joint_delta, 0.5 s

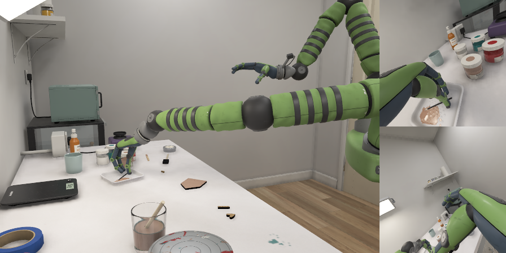R joints -7 14 -2 142 -19 -58 52, 586 -85 378, 52 80 -30, 84 -41 36, 118, tips 15 -28 141, 23 110 144, 6 110 144. L joints 25 90 70 38 63 -40 -139, 954 295 25, 19 -6 -98, -96 -20 -17, 12, tips 15 -28 147, 23 -55 144, 6 -56 144. Torso joints 463. Camera 258 1266 400, 40 -90 -17, -92 -40 -1

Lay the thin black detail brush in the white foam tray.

R501504499501499494499500 L628419507802313454740519t500510500i500491500m500492500 T503
